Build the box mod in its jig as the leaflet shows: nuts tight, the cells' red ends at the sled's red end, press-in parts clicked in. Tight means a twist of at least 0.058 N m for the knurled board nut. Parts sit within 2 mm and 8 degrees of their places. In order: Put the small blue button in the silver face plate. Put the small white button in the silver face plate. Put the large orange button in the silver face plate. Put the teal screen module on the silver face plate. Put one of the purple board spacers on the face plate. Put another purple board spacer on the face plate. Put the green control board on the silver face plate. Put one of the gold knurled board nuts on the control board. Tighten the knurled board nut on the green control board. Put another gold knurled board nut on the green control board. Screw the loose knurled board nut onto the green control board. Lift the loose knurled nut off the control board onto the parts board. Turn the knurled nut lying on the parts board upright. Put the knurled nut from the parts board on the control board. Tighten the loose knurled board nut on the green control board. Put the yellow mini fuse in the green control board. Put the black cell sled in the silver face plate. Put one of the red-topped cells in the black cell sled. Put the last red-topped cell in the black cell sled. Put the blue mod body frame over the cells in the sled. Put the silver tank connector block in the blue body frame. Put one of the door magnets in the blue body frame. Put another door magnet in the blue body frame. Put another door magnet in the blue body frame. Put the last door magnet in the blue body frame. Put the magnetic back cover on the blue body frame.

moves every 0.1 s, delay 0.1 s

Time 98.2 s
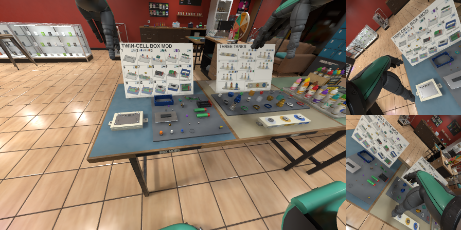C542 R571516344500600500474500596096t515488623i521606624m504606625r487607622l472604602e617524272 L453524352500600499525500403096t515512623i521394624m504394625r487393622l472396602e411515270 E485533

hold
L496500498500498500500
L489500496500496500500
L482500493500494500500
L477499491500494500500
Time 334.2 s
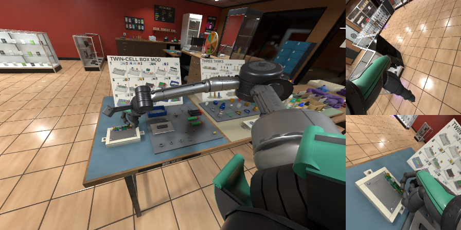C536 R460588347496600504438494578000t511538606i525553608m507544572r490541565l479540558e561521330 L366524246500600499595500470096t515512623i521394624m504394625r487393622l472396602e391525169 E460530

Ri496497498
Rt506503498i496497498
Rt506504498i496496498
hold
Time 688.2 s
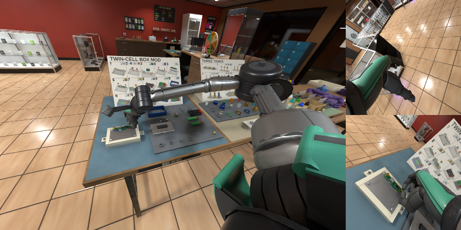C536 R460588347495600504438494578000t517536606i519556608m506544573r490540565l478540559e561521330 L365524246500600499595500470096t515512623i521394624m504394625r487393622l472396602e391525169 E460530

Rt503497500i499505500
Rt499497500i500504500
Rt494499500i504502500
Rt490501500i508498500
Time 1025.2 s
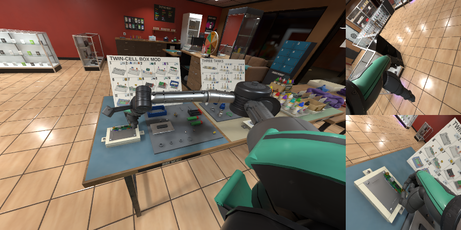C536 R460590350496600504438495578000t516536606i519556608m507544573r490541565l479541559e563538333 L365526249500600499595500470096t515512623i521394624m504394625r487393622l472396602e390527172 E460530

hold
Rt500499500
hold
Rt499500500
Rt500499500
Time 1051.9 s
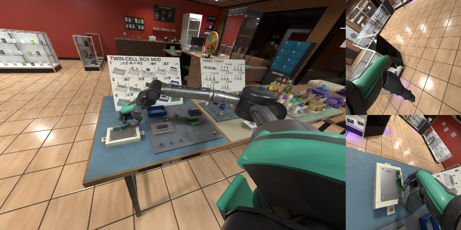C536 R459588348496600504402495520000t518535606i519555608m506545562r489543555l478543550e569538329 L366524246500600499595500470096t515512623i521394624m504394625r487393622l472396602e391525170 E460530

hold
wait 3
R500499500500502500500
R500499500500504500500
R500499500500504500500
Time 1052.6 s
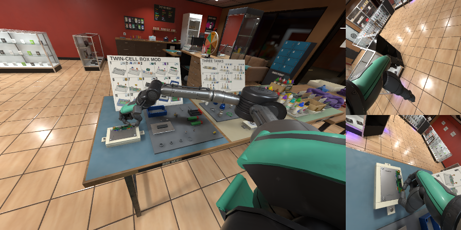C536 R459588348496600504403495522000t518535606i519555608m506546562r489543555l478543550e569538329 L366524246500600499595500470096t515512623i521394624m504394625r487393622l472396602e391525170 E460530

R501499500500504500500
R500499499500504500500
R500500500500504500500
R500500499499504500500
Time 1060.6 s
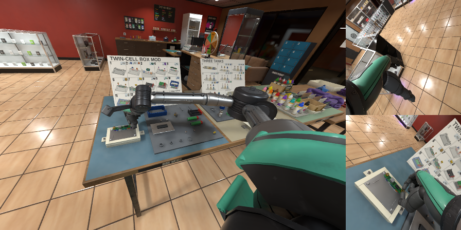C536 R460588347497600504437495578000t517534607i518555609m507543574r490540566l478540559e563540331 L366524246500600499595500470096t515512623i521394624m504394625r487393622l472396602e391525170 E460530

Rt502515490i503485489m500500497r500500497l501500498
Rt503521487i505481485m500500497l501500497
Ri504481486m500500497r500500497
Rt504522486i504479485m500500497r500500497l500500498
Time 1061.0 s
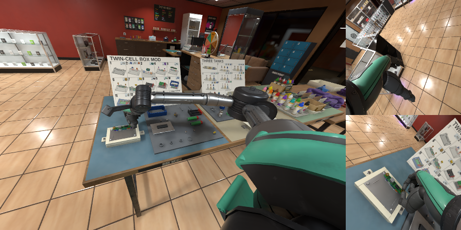C536 R460588347497600504437495578000t516535606i519555607m507543571r490540563l479540557e563540331 L366524246500600499595500470096t515512623i521394624m504394625r487393622l472396602e391525170 E460530

Rm500500497r500500497l500500498
Rm500500497r500500497l500500498
Rm500500497r500501497l500501498
hold
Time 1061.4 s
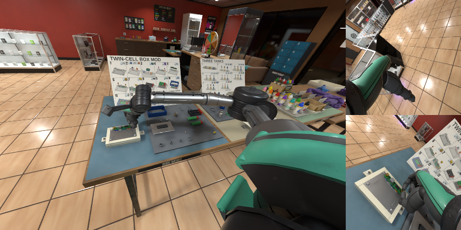C536 R460588347497600504437495578000t517535606i519554608m507543567r490540559l479540554e563540331 L366524246500600499595500470096t515512623i521394624m504394625r487393622l472396602e391525170 E460530

Rm500500497r500501498l500501498
hold
hold
R500500500m500501499r500501499l500501499
hold
hold
Rm500501499r499501499
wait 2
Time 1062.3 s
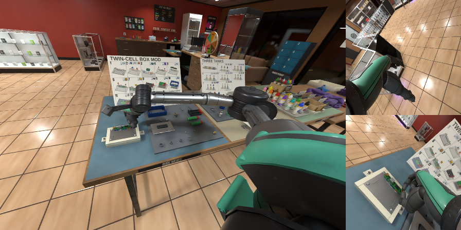C536 R460588347497600504437495578000t517535606i519554608m507545563r490542556l478542551e563540331 L366524246500600499595500470096t515512623i521394624m504394625r487393622l472396602e391525170 E460530

hold
hold
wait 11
R500500500500501500500
R500500500500503501500
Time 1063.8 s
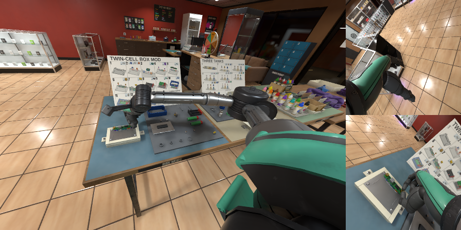C536 R460588347497600504438495578000t517535607i519554608m507545563r490542556l478542551e563540331 L366524246500600499595500470096t515512623i521394624m504394625r487393622l472396602e391525170 E460530

R500500500500504501500
R500500500500504500500
R500500500500504500500
R500500500500504500500
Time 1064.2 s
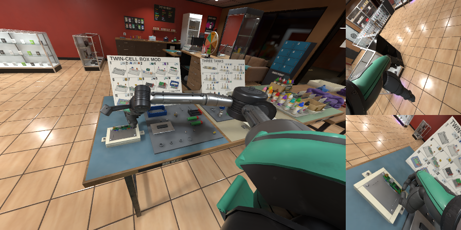C536 R460588347496600504441495581000t516535607i519554608m507545563r490542556l478542551e562540331 L366524246500600499595500470096t515512623i521394624m504394625r487393622l472396602e391525170 E460530

R500500500500504500500
R500500500499504500500
R500500500500504500500
R500500500500504500500
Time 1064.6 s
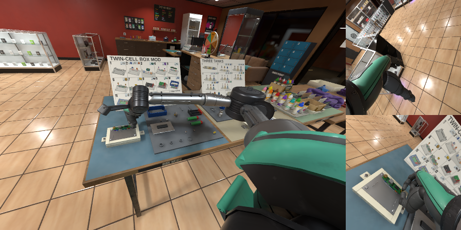C536 R460588347496600503446495584000t516535607i519554608m507545563r490542556l478542551e561540331 L366524246500600499595500470096t515512623i521394624m504394625r487393622l472396602e391525170 E460530

R500500500500504500500
R500500500500504500500
R500500500500504500500
R500500500500504500500
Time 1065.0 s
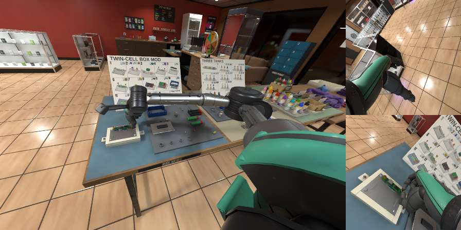C536 R460588347496600504451495587000t516535607i519554608m507545563r490542556l478542551e560541332 L366524246500600499595500470096t515512623i521394624m504394625r487393622l472396602e391525170 E460530

R500500500500504500500
R500500500500504500500
R500500499499504500500
R500500499499504500500
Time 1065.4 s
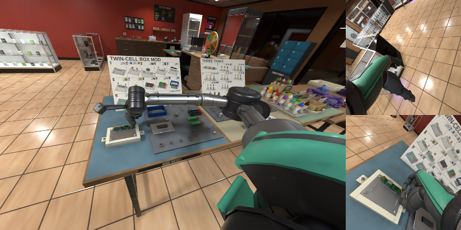C536 R460588348496600504457495590000t516535607i519554609m507545563r490542556l478542551e558541332 L366524246500600499595500470096t515512623i521394624m504394625r487393622l472396602e391525170 E460530

R500500500500504500500
R500500500500504500500
R500500500500504500500
R500500500500504500500
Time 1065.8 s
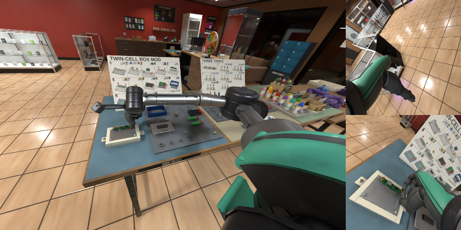C536 R460588347496600503462496592000t516535607i519554608m507545563r490542556l478542551e557541332 L366524246500600499595500470096t515512623i521394624m504394625r487393622l472396602e391525170 E460530

R500500500500504500500
R499500500500504500500
R499500500500504500500
R500500500500504500500
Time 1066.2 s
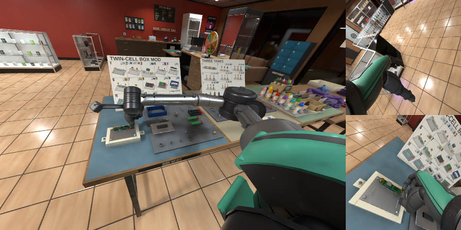C536 R460588347496600504467496594000t516535607i519554608m507545563r490542556l478542551e556541332 L366524246500600499595500470096t515512623i521394624m504394625r487393622l472396602e391525170 E460530

R500500499500504500500
R500500500500503500500
hold
hold
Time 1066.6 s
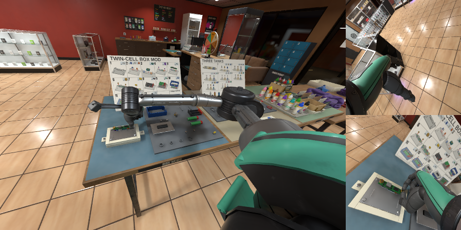C536 R460588347496600504472495596000t516535607i519554608m507545563r490542556l478542551e555541333 L366524246500600499595500470096t515512623i521394624m504394625r487393622l472396602e391525170 E460530

Rt502512493i502489492
Rt499500500i500499500
Rt500499500i500501500
Rt500498500i499502500
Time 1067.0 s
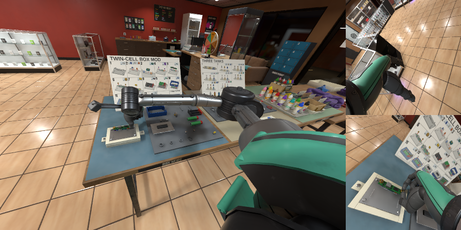C536 R460588347496600504472495596000t516535607i519554609m507545563r490542556l478542551e555541333 L366524246500600499595500470096t515512623i521394624m504394625r487393622l472396602e391525170 E460530

Rt501497500i500503500
Ri500503500
Rt500492501i499510499m500499504r500500503l501498502
R500500499t500491501i498511499m500498507r500499504l500499503
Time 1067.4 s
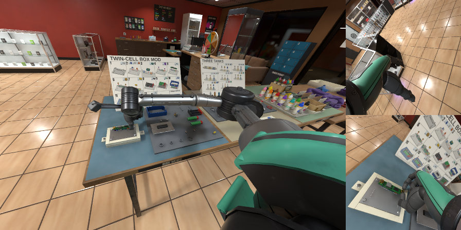C536 R460588347497600504472496596005t517532607i519558609m507545563r490542556l478542551e555541333 L366524246500600499595500470096t515512623i521394624m504394625r487393622l472396602e391525170 E460530

Rt500495500m500499508r501497504l501498505
Rm500500506r500499505l500499504
Rm500500505r500500504
Rr500501503l500500502
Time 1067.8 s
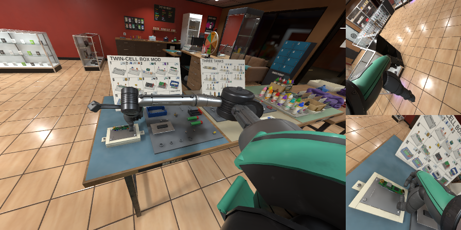C536 R460588347497600504472496596016t517525607i517568608m507544572r490540563l478540557e554541333 L366524246500600499595500470096t515512623i521394624m504394625r487393622l472396602e391525170 E460530

Rr500500502
Rr500500502l501500502
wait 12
R500499500500494500500
R500500500500487500500
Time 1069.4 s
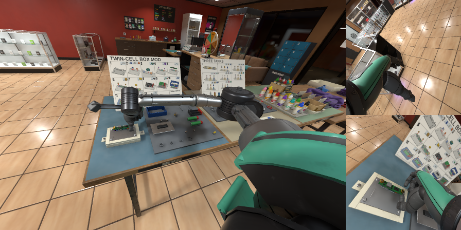C536 R460588347497600504471496596016t517525607i517568608m507543574r490541566l479540559e555541332 L366524246500600499595500470096t515512623i521394624m504394625r487393622l472396602e391525170 E460530

R500500501500483500500
R500499501501482500500
R500499500501483500500
R500500500501483499500
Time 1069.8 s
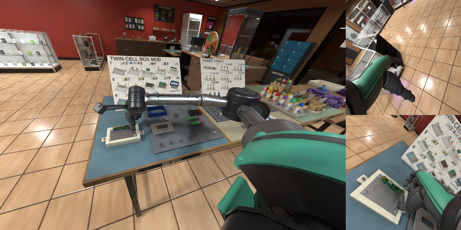C536 R460588347496600504449495586016t517525607i517568608m507543574r490541566l479540559e561541331 L366524246500600499595500470096t515512623i521394624m504394625r487393622l472396602e391525170 E460530

R500500500500483499500
R499499500500483500500
R500499500500483500500
R500500500501483500500
